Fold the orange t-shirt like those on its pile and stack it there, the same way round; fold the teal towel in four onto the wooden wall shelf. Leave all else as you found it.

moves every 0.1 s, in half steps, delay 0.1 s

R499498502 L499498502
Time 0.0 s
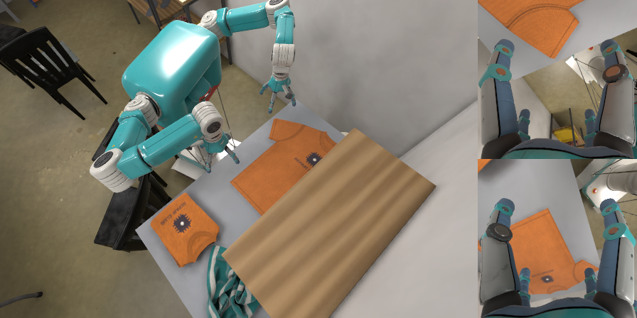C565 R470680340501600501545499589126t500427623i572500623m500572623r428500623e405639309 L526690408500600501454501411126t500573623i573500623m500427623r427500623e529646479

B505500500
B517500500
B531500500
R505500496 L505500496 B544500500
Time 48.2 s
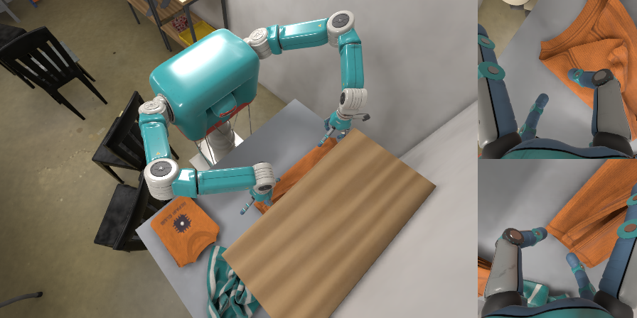C565 R508717310500600500567500426041t500473623i596500608m500527623r405500610e437651306 L584714376500600500567500426041t500527623i594500610m500473624r404500608e583648447

R535528502 L486540464
R530534501 L487546469
R521538502e526520508 L490548479
R511540502e517520504 L495546489
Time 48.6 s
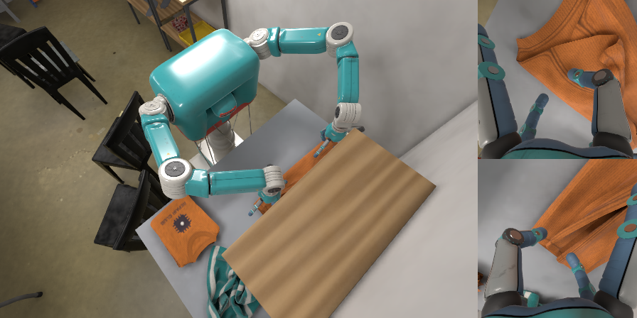C565 R514723310500600500567500425041t500473623i596500608m500527623r405500610e443655308 L581723369500600500567500426041t500527623i594500610m500473624r404500608e583652441

R505536503e511516502 L499538494
R501530503e503516499 L499530497
R499516502 L500514500
L499502502
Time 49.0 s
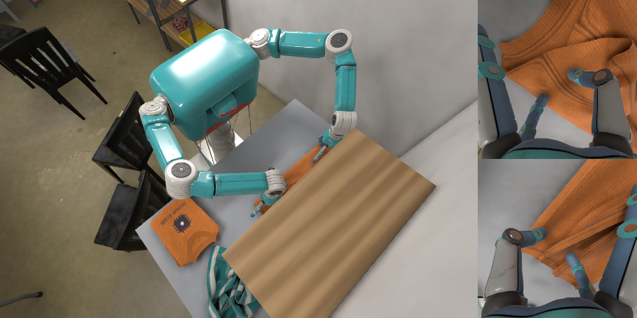C565 R515731310500600500567500425041t500473623i596500608m500527623r405500610e445659309 L581731368500600500567500426041t500527623i594500610m500473624r404500608e583657438

hold
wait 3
L499498502
R499498502 L499500502
R500500500
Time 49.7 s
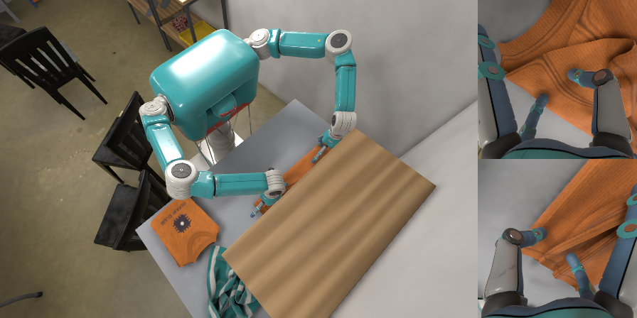C565 R515732310500600500567500426041t500473623i596500608m500527623r405500610e445659309 L581731368500600500567500426041t500527623i594500610m500473624r404500608e583657438

L499500502
R499500502 L499500502
R499500502 L499500502
R499502502 L499500502
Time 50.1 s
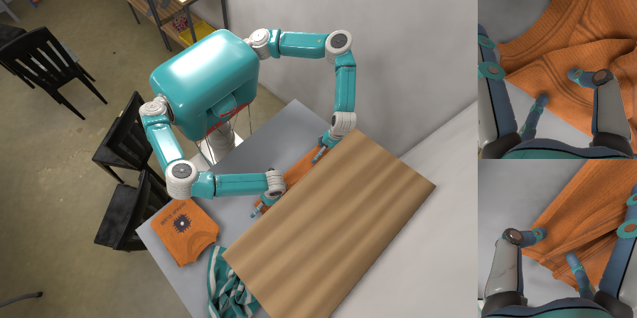C565 R515732310500600500567500426041t500473623i596500608m500527623r405500610e445660309 L581732368500600500567500426041t500527623i594500610m500473624r404500608e583657438

hold
R499500502 L499500502
hold
R499500502 L500500500
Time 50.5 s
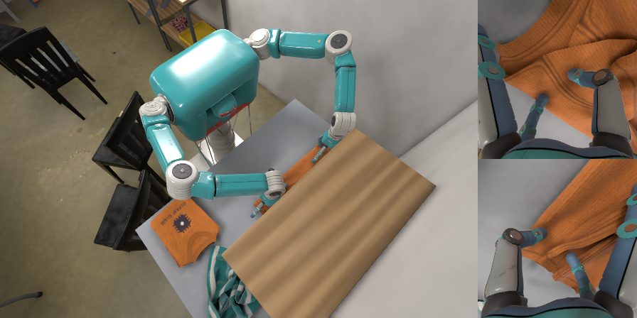C565 R515733310500600500567500426040t500473623i596500608m500527623r405500610e445660309 L581733368500600500567500426041t500527623i594500610m500473624r404500608e583658438

R499500502 L498500499
R499500502 L499500502
R498500503 L498500503
R493500507 L494500508m500501499
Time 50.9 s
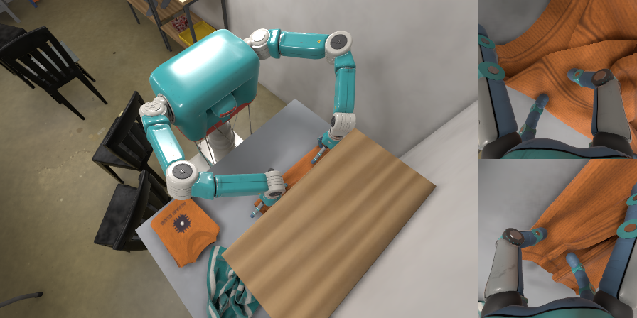C565 R515733310500600500567500426040t500474623i596500608m500527623r405500610e445660308 L581733368500600500567500426041t500527623i594500610m500473624r404500608e583658438

R488500511 L489498512t500499500
R485500514 L484498516
R487500515 L484500516
R487500515 L486498517
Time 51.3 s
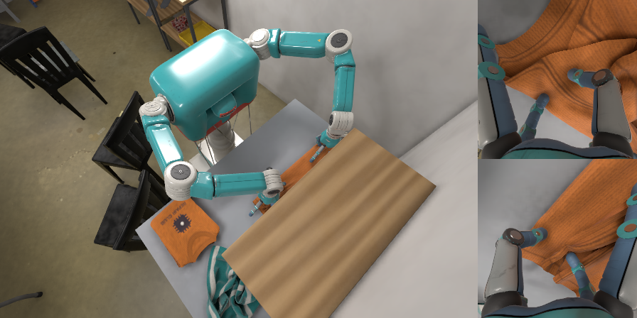C565 R514734312500600500567500426040t500474623i596500608m500527623r405500610e444660308 L579733370500600500567500426039t500527623i594500610m500474623r404500608e583657439

R485500514 L486498517m500499501
R484500516 L485500514
R484500516t500499500m500499500 L485500514
R487500515 L486498517
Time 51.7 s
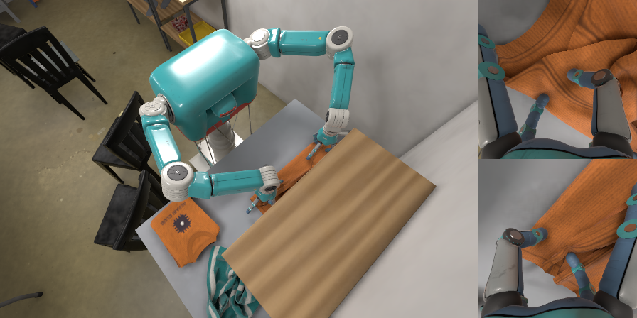C565 R510734316500600500567500426040t500474623i596500608m500527623r405500610e441659307 L576734373500600500567500426039t500527623i594500610m500474623r404500608e584656442

R487500515 L487500515
R490500510500498500500 L492500509m500499500
Lt500500501
R499500502500500500500t500498500
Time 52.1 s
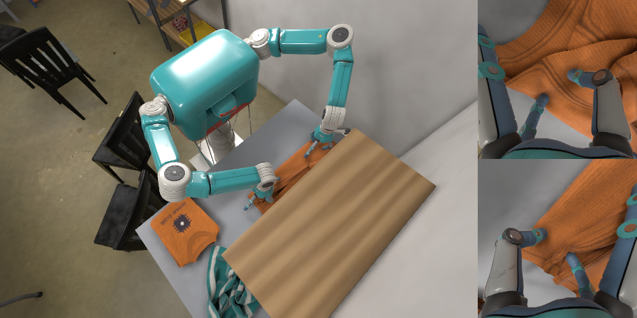C565 R509734318500600500567500426040t500474623i596500608m500527623r405500610e440658306 L574734376500600500567500426039t500527623i594500610m500474623r404500608e584656444

hold
hold
R496500502t500499501 L497500505
R487500513 L487500515m500499501
R476500525 L478500526
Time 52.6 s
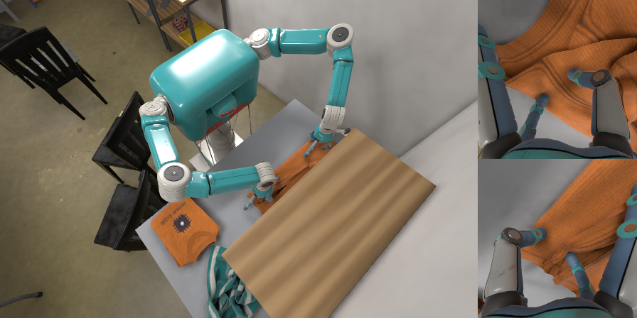C565 R508734319500600500567499426040t500473623i596500608m500527623r405500610e440658306 L573733377500600499567500426040t500527624i594500610m500473623r404500608e585655445

R471500531 L471500531t500499499
R470500533 L470500533m500499500
R470500533 L470500533
R469500532 L470498533
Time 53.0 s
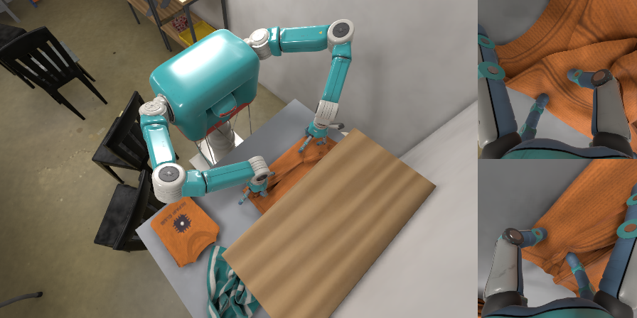C565 R503734325500600500567500426040t500474623i596500608m500527623r405500610e437657305 L568733383500600500567500426039t500526623i595500610m500474623r404500608e585654448

R470502530 L470498533
R471500531 L469500532
R470500533 L471500531
R470500533 L471498531
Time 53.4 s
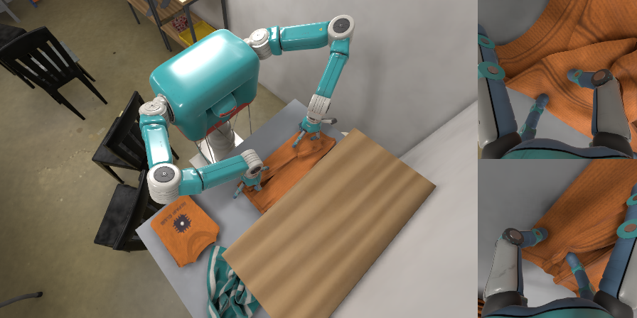C565 R497734332500600500567500426040t500474623i596500608m500527623r405500610e434655304 L562734389500600499567500426039t500526623i595500610m500473623r404500608e586653452

R470500530 L470498533
R470500533t500498501 L470500533
R470500533 L471500531
R470500533498500499500 L471498531t500501500
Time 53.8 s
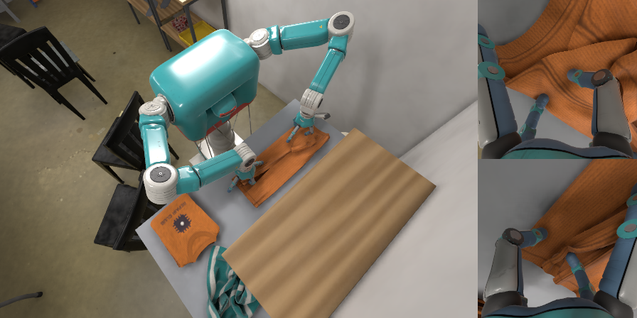C565 R491734338500600500567500426040t500474623i596500608m500527623r405500610e432654304 L556733396500600499567500426039t500526623i595500610m500473623r404500608e586652456

R471500531 L471500531
R470500530 L469500532
R469500532 L470500533502500501500t500499500
R470500533 L471498531
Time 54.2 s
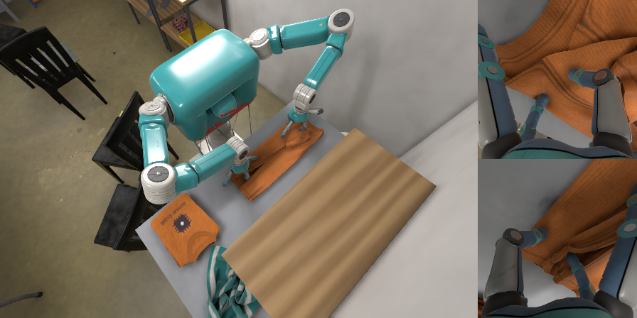C565 R484734346501600499567499426040t500474623i596500608m500527623r405500610e431653304 L549733403500600500567500426041t500528623i595500610m500473623r404500608e587651459

R473500532 L471500531
R474500531t500497500 L473500530
R481500521 L482500519
hold
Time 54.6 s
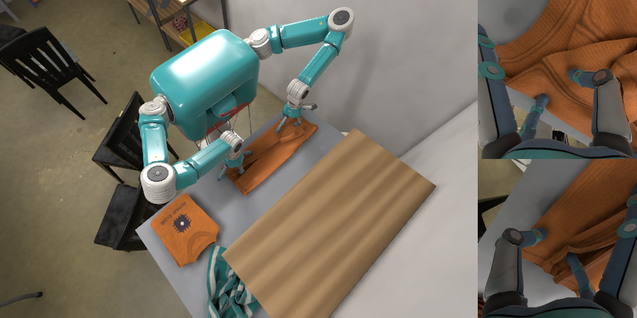C565 R479734351501600500567499426041t500473623i596500608m500527623r405500610e431653304 L544733409500600500567500426040t500527623i595500610m500473623r404500608e587651461

L499500502t500499501
Rt500499501
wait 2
R500484500t500505500m500495500 L500482500t500495499m500504500
R500466500 L500462500t500488496i500500499m500514495r502500502
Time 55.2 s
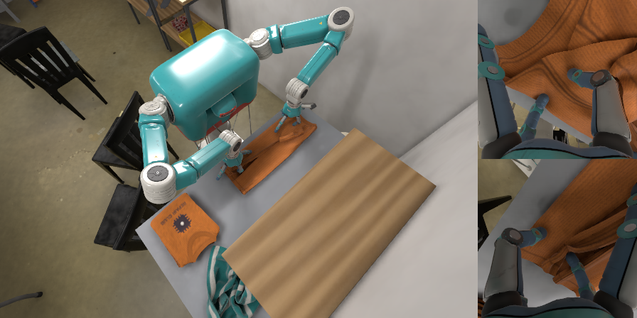C565 R479734351500600500567500426040t500473623i596500608m500526623r405500610e431652304 L544733409500600500567500426039t500526624i595500610m500473623r404500608e587651461

R501450503t500507498m500491497r499500499 L499446497t500479490i498500502m500528486r505500504
R501446503t500517492i496500503m500477488r501500501 L498442492t500478487i496500504m500531481r505500504
R501454503t500501500i501500500m500501500r498500498 L498448484t500508504i503500497m500492505r498500498e491470499
R499470502 L495464482t500515508r496500497
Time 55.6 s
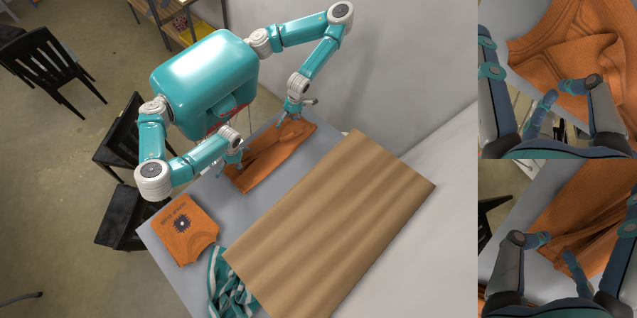C565 R479725351501600500567499426019t500483621i595500609m500515620r406500610e429648305 L544724408500600500567500426000t500507615i592500612m500497613r408500612e585647463

Rt500492504 Li505500496
hold
Rm500502501
hold
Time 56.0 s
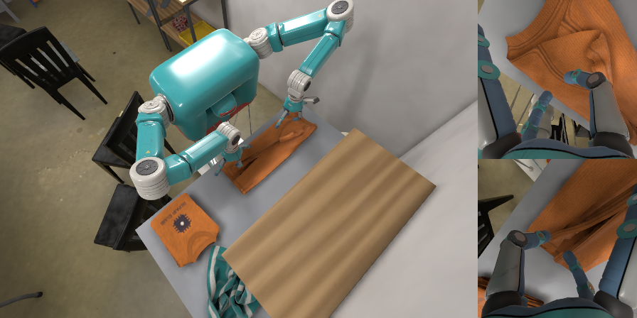C565 R479722352500600500567499426029t500479623i597500608m500521622r405500610e428646305 L544720406500600500567501426027t500521623i596500608m500480623r403500608e584644462

Lm500499500 B500500498
B500500487
B500500468
L497496501 B500499451
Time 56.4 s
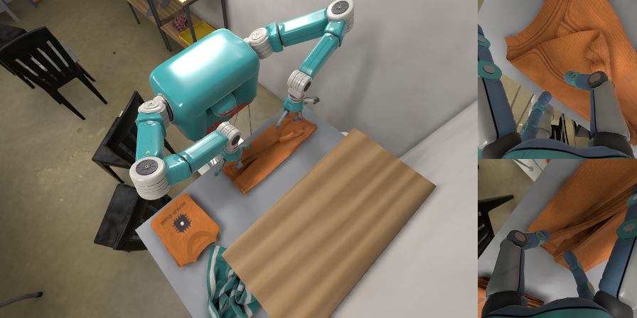C565 R478722351500600500566499425031t500478623i597500608m500522623r405500610e427646305 L544720405500600500566500425029t500521623i596500608m500479623r404500608e585644461

R496498499 B500498443
R498498499 L499498497 B500496442
B500495450
B500493466
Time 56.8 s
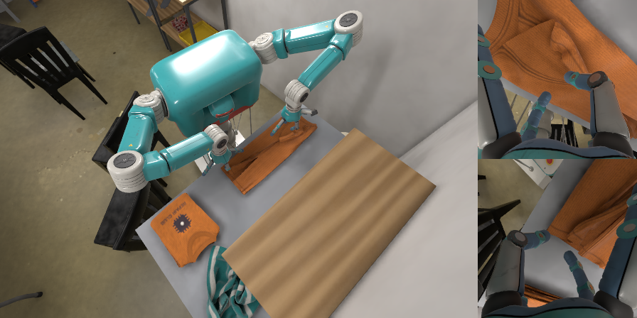C565 R465722349500600499552499415031t500478623i597500608m500522623r405500610e405646313 L539720390500600500552500415029t500521623i596500608m500479623r404500608e589644436

B500491484
R502498501 L502498504
hold
hold
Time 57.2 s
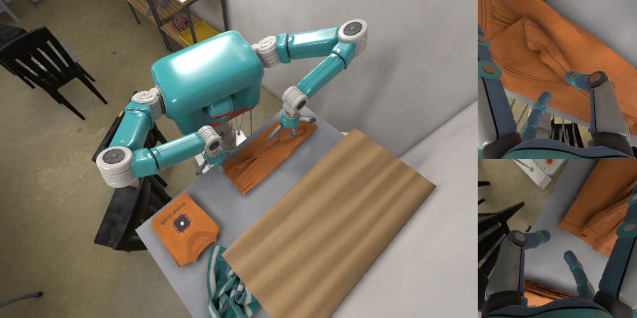C565 R462722349500600499549499413031t500478623i597500608m500522623r405500610e402646315 L538720387500600500548500413029t500521623i596500608m500479623r404500608e590644433

hold
hold
hold
R501498503500498500500 L488496485500498500500 B500500500
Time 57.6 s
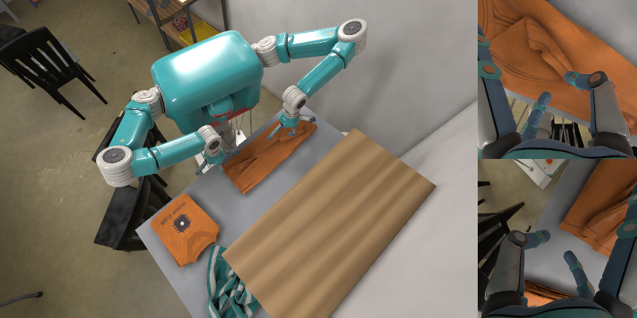C565 R462722349500600500549499413031t500478623i597500608m500522623r405500610e402646315 L538720387500600500548501412029t500521623i596500608m500479623r404500608e590644433

L478494465
R503496502500496500500 L463492448500496500500
R506498502500494500500 L457492435500494500500
R508500503500492500500 L455494428500492500500
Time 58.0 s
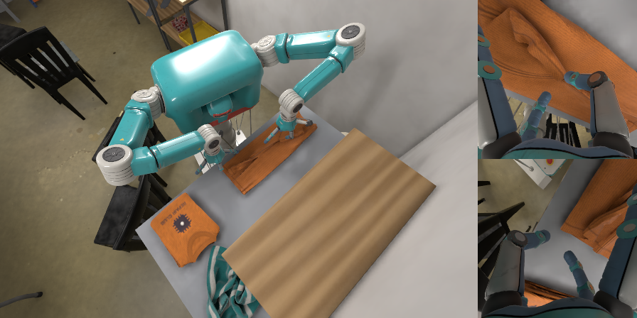C565 R462722349500600500551499414031t500478623i597500608m500522623r405500610e402646315 L532719379500600501550501414029t500521623i596500608m500479623r404500608e585644421

R505498503500492500500 L451494426498492499500
R505498503500494500500 L450492427498494499500
R505500503500494500500 L452494429500494500500e450502435
R505500503500492500500 L454494432499492502500e447498442
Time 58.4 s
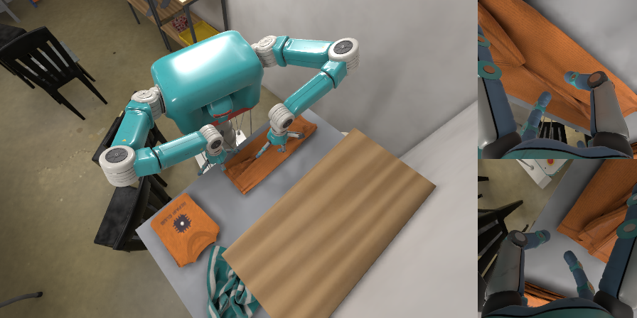C565 R464722349500600500555500416031t500478623i597500608m500522623r405500610e404646315 L523718365500600501554500416029t500521623i596500608m500479623r404500608e577644408

R505500503500492500500 L455494435497492501500e449506446
R505500503500492500500 L456494441498492499500e452512450
R505500503500494500500 L457496442500494500500e453512456
R505502503500494500500 L459498446500494500500e449510458
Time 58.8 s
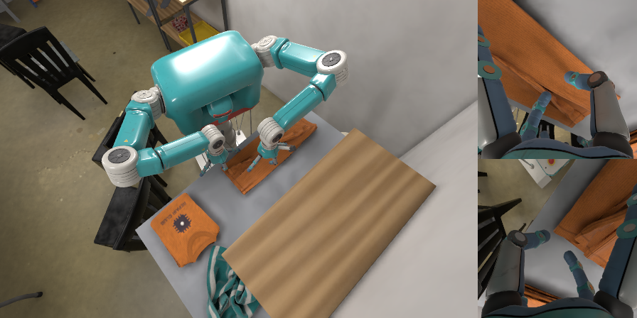C565 R465723350500600500559500419031t500478623i597500608m500522623r405500610e405647315 L513718351500600500559500419029t500521623i596500608m500479623r404500608e566645397

R505502503500492500500 L460496449497492501500e448506462
R505502503500492500500 L462496453497492501500
R503504502500494500500 L463496455500494500500
R503504502500494500500 L464496456500494500500
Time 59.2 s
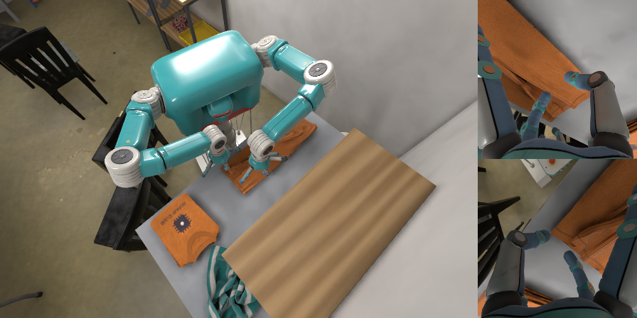C565 R466724350500600500564500423031t500478623i597500608m500522623r405500610e407648315 L505718339500600500563500423029t500521623i596500608m500479623r404500608e555647389

R503504502500494500500 L467498460498494499500
R503508502500494500500 L468508466498494499500
R503514502 L468522469
R503522502 L471544471
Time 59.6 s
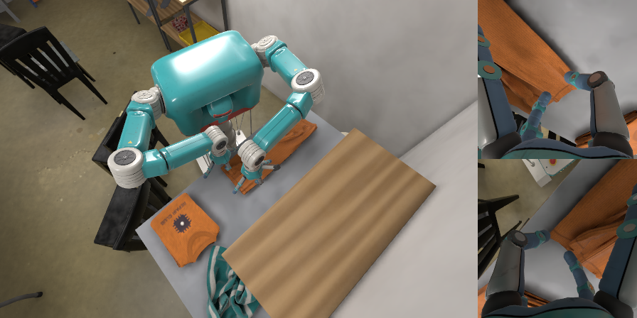C565 R467726350500600500567500426031t500478623i597500608m500522623r405500610e409650315 L496719330500600500567500426029t500521623i596500608m500479623r404500608e543652382

R503526502 L475558476
R502522501 L481554485
R499516502 L487538491
L492518497
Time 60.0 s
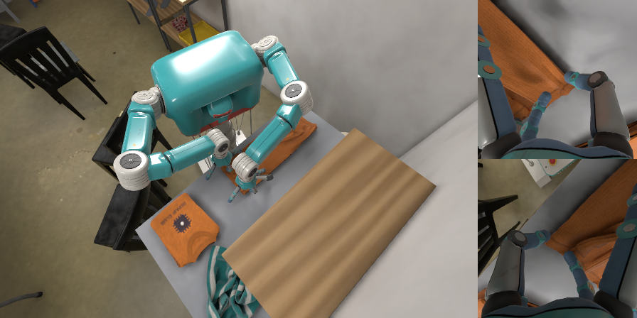C565 R468731350500600500567500426031t500478623i597500608m500522623r405500610e410652314 L492729325500600500567500426029t500521623i596500608m500479623r404500608e538658379

R499500502 L496504499
hold
hold
L501498503
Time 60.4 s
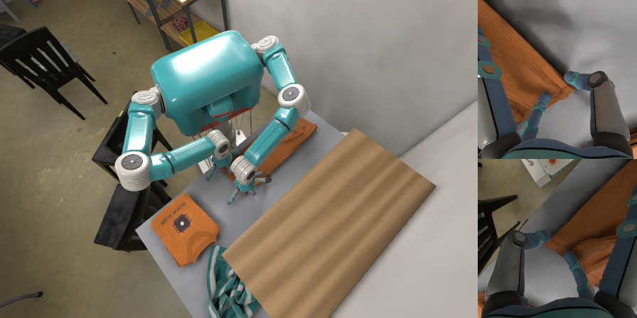C565 R468732350500600500567500426030t500478623i597500608m500522623r405500610e411653314 L491732324500600500567500426029t500521623i596500608m500479623r404500608e536660378

R501500503 L501500503
R501502503 L499502502
R499504502 L499504502
R500504500 L500504500
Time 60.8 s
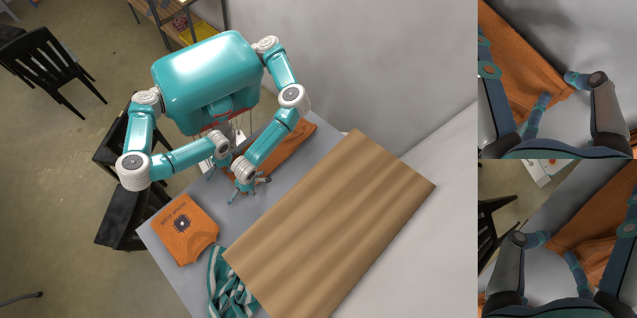C565 R468733350500600500567500426030t500478623i597500608m500522623r405500610e411654314 L491733325500600500567500426029t500521623i596500608m500479623r404500608e536661378

R500504500 L499504502
R499504502 L499504502
R499502502 L499504502
R499502502 L500506500
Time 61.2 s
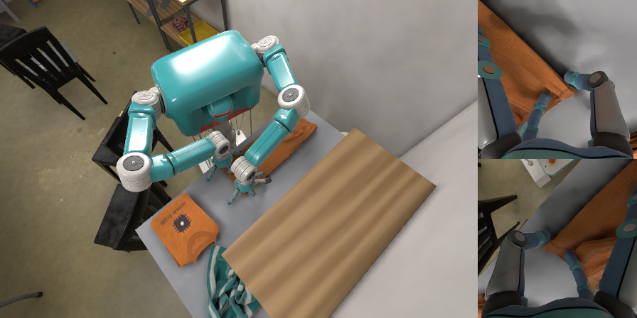C565 R468734350500600500567500426030t500478623i597500608m500522623r405500610e411654314 L491734325500600500567500426029t500521623i596500608m500479623r404500608e536661378

R499504502
Rm500500501 Lm500499501
Lm500498501
hold
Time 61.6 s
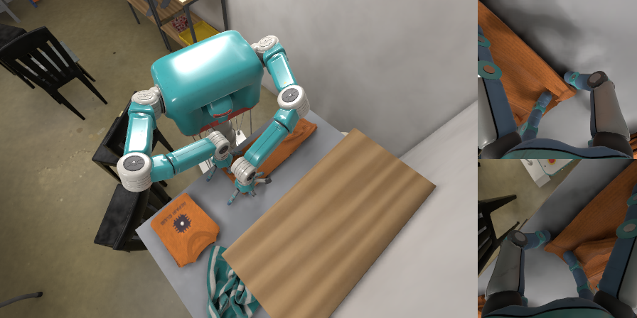C565 R468734350500600500567499426030t500478623i597500608m500521622r405500610e411655314 L491734325500600500567500426028t500521623i596500608m500479622r404500608e536662378

Rm500501501
Lm500498502
R499502502
hold
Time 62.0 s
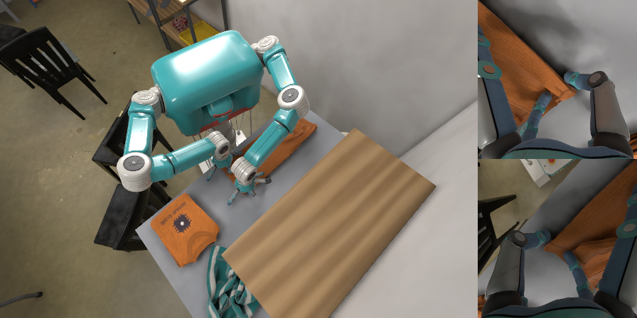C565 R468734350500600500567499426029t500478623i597500608m500521623r405500610e411655314 L491734324500600500567500426029t500521623i596500608m500479622r404500608e536662378

Rm500502502 Lm500497502
L502504501
hold
Lm500496502
